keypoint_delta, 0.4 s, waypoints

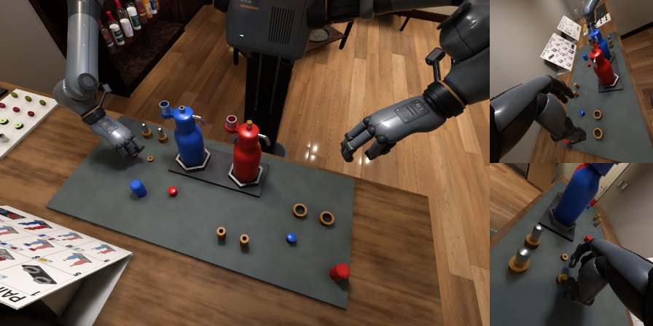R -346 653 475, 0 100 0, 85 0 -53, 9, tips 17 29 108, 26 64 109, 6 44 75, -13 40 67. L 269 397 307, 0 100 0, 97 0 24, 69, tips 17 -4 124, 27 -89 125, 6 -89 125, -13 -41 66. Base. Camera 704, 3 83 55, 100 -4 0

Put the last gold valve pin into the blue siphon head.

R500524501496501501504501497t500499499i499501500m500500499r500500500 L500500500t500501500i500500500m500500500r500500500 B500500500
